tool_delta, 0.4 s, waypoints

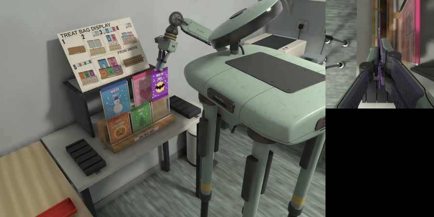R -43 520 1230, -36 88 -30, -64 -1 77, 1. Base. Camera 862, -3 53 85, 100 6 0

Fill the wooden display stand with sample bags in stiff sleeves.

R502500509500496500499 B500500500
